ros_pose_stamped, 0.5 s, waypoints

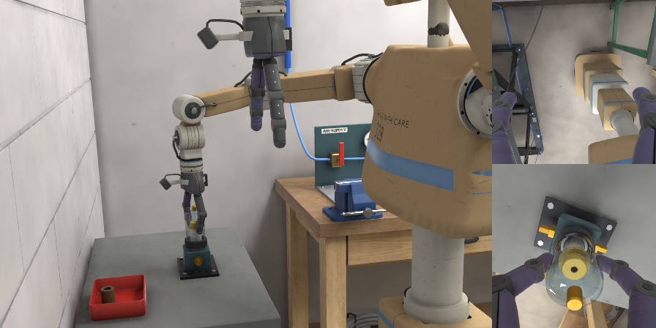R 444 -461 979, 0 0 -100, 29 -96 0, 42, tips 0 -29 145, 0 30 146. L 394 247 1334, 0 0 -100, 0 -100 0, 126, tips 0 75 146, 0 -74 147. Base. Camera 560 1031 1457, -17 -96 -21, -98 18 -4
right_pose: {position: {x: 0.4438, y: -0.4608, z: 0.9790}, orientation: {x: 0.989, y: 0.149, z: 0.002, w: 0.001}}
right_gripper: {position: 0.0425}
right_thumb: {thumb_x: 0.0000, thumb_y: -0.0294, thumb_z: 0.1451}
right_index: {index_x: 0.0000, index_y: 0.0296, index_z: 0.1458}
left_pose: {position: {x: 0.3937, y: 0.2466, z: 1.3337}, orientation: {x: -1.000, y: 0.000, z: 0.001, w: 0.001}}
left_gripper: {position: 0.1261}
left_thumb: {thumb_x: 0.0000, thumb_y: 0.0746, thumb_z: 0.1460}
left_index: {index_x: 0.0000, index_y: -0.0741, index_z: 0.1465}
base: {forward: 0.0000, left: 0.0000, turn_left: 0.000}

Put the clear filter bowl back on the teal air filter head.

right_pose: {position: {x: 0.4437, y: -0.4611, z: 0.9792}, orientation: {x: 0.923, y: 0.384, z: 0.001, w: 0.000}}
right_gripper: {position: 0.0520}
right_thumb: {thumb_x: 0.0000, thumb_y: -0.0335, thumb_z: 0.1452}
right_index: {index_x: 0.0000, index_y: 0.0343, index_z: 0.1461}
left_pose: {position: {x: 0.3938, y: 0.2459, z: 1.3338}, orientation: {x: -1.000, y: 0.000, z: 0.001, w: 0.000}}
